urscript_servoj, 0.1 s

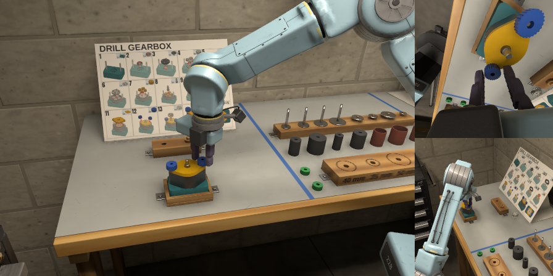R joints 30 39 30 88 -40 69 -75, 607 -107 101, 0 0 -100, 88 -47 0, 30. Torso joints 472. Base. Camera 505 486 506, 15 -85 -50, -98 -18 1
servoj([0.5204, 0.6725, 0.5195, 1.5419, -0.7023, 1.2078, -1.3114])
rq_move(150)
set_torso([0.472])
set_base([0.000, 0.000, 0.0000])

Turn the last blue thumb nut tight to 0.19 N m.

servoj([0.5959, 0.6970, 0.6310, 1.5423, -0.7946, 1.2384, -1.7226])
rq_move(148)
set_torso([0.471])
set_base([0.000, 0.000, -0.0001])
